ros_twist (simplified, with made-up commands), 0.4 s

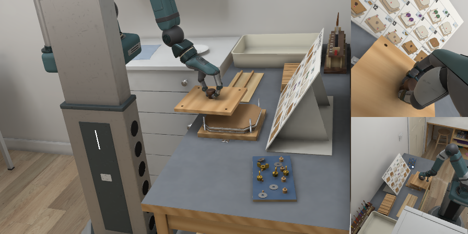R -60 -436 116, -6 -6 -100, -24 -97 7, 13, tips 15 33 123, 21 60 124, 3 62 124. Base. Camera -1365 -853 711, 82 36 -44, 34 -93 -12

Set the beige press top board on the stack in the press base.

twist: {linear: {x: -0.007, y: -0.002, z: -0.002}, angular: {x: 0.00, y: -0.01, z: 0.00}}
gripper: {position: 0.000}
thumb: {thumb_x: 0.000, thumb_y: 0.000, thumb_z: 0.000}
index: {index_x: 0.000, index_y: 0.000, index_z: 0.000}
middle: {middle_x: 0.000, middle_y: 0.000, middle_z: 0.000}
cmd_vel: {linear: {x: -0.050, y: 0.000}, angular: {z: -0.001}}
